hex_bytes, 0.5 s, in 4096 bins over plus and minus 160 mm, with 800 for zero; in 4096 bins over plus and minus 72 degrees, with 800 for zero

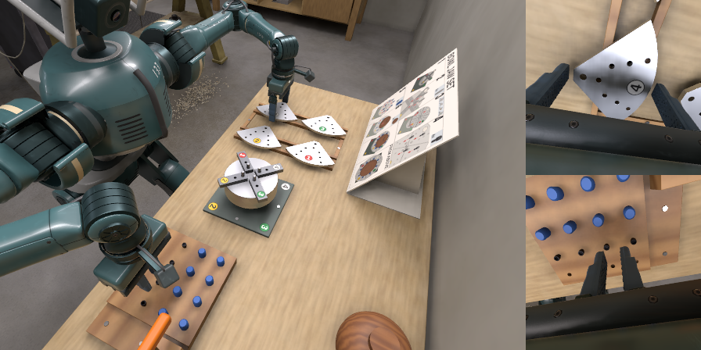R -179 529 215, 0 100 0, -41 0 -91, 19. L 83 590 834, 0 100 0, -40 0 -92, 110. Base. Camera 617, 4 75 67, 100 -5 0

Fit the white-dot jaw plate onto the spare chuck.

7B293596F800800800D34800800800800800800000800800800
